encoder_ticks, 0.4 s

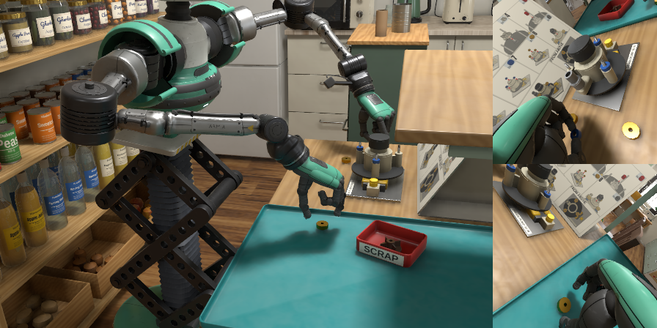R joints 85 81 -91 116 72 -44 17, 490 -284 45, 1 -1 -100, 91 41 0, 30, tips 15 16 124, 15 77 126, 6 44 74, -10 40 66, -21 39 59. L joints 113 49 -123 105 78 -32 27, 539 130 45, 1 0 -100, -80 60 -1, 4, tips 17 -33 106, 18 -59 108, 7 -44 65, -9 -41 58, -21 -40 53. Torso joints 241. Base. Camera 685 -1207 558, -33 86 -39, 94 34 -5
3015,2966,1018,3367,2862,1553,2243,30,15,16,124,15,77,126,6,44,74,-10,40,66,-21,39,59,3339,2610,650,3246,2935,1679,2353,4,17,-33,106,18,-59,108,7,-44,65,-9,-41,58,-21,-40,53,241,0,0,2048

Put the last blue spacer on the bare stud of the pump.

3015,2966,1018,3367,2863,1553,2243,30,15,16,124,15,77,125,5,44,74,-10,40,65,-21,39,60,3386,2504,725,3149,3089,1594,2282,0,18,-38,104,19,-53,105,7,-44,63,-10,-42,56,-21,-41,51,241,0,0,2048
